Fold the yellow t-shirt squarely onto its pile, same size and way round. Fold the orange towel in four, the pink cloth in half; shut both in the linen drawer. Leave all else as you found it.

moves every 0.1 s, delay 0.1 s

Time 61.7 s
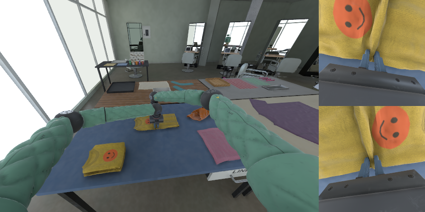C534 R490674450501599487401500490015e570577368 L494674417498599514599500511015e389593344 E493533

R501502498500500500495 L499501498500500500494
hold
L500502499
hold
R500501498500500500496 L500502499500500500497
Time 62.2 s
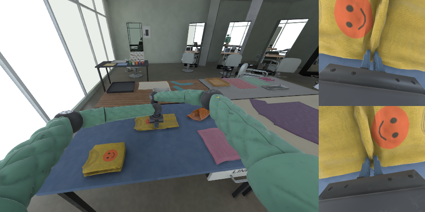C534 R490674450501599487401500490011e571577368 L494674417498599514599500511010e389593344 E493533

L500502499500500500497
R500502499
hold
R501502498
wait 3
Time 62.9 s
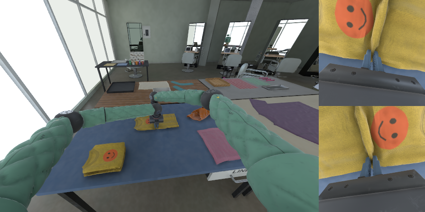C534 R490674450501599487401500490008e571577368 L494674417498599514599500511008e389593344 E493533

hold
hold
hold
hold
hold
L500501499
hold
L500502499
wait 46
R500497498 L499496498
R499491498 L498490498
R498483498499500500500 L498482499
R497475498 L497475498
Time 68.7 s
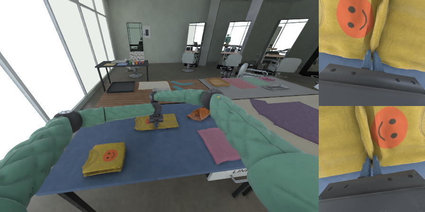C535 R490673450501599487401500490008e571576367 L494673416498599514599500511007e388593344 E493533

R496473497500499499500 L495473497
R494474497 L494474497
R493475498 L494475498e498491501
R492475498499500500500 L493476499e499489502
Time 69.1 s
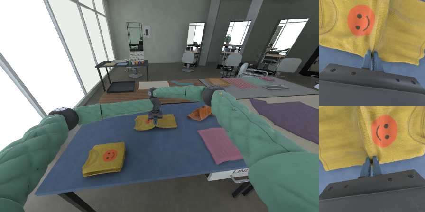C535 R488663449502599486401500489008e572571368 L492662416498599514599500511006e385588343 E493533

R491477498 L491477498
R490475498 L490476498
R489476497 L489476497
R488476497 L488475497
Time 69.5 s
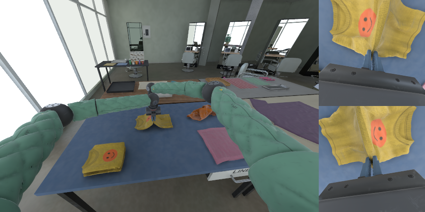C535 R484652449502599485401500489008e570565368 L488652415498599514599500511006e381582342 E493533

R488478497 L487477497
R487478498 L487479498
R486480497 L487480497e494491498
R485480497 L486480497
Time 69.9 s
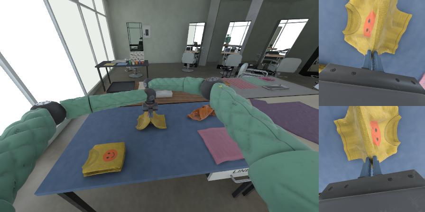C534 R479643448502599485401500489008e567561368 L483643415499599514599500511006e376578341 E493533

R485481497 L485481497
R484481497 L483483497
R482482496 L482482497
R481483496 L482483496
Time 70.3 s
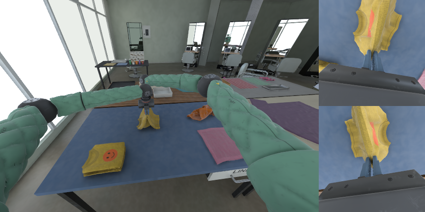C535 R472635448502599485401500489008e562557368 L475635414498599514599500511006e370573338 E493533

R482484496 L481484496
R481484496 L482484496
R482484497 L482483497
R481483496 L482483497e491494494
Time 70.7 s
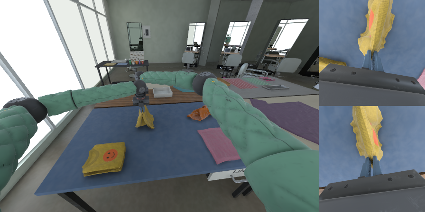C535 R464628447502599485401501489008e556555368 L467628413499599514599500511006e363570334 E493533

R481483496 L481484496
R481484496 L481484495
R481486495 L481485495
R482486495 L481485495
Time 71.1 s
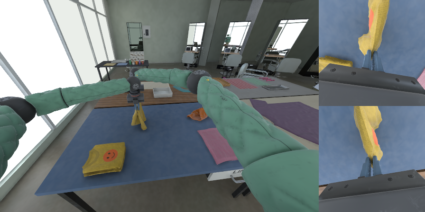C534 R455622446502599485401500489008e548552368 L459622412499599514599500511006e357567329 E493533

R482485494 L482485495
R483484494 L483485495
R483483493 L484484494e491495493
R485484492 L484483492
